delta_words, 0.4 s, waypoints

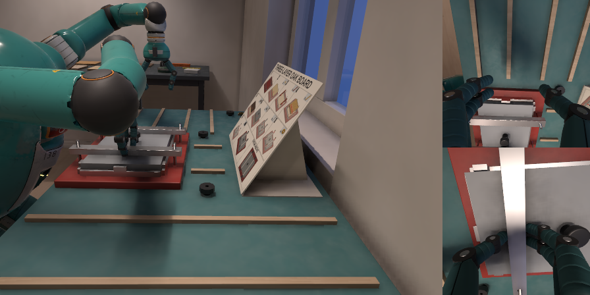R -233 290 721, 0 100 1, -4 -1 100, 25, tips 0 -21 145, 12 21 147, -12 21 146. L -217 194 1080, 1 100 0, 100 -1 4, 72, tips 0 45 146, 12 -44 147, -12 -44 147. Base. Camera 1178, 1 36 93, 100 -4 0

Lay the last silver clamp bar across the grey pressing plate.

R up 3 tipaway 0 open 8t500496500i500504500m500504500 L right 0 open 1t500500500i500500500m500500500 B500500500
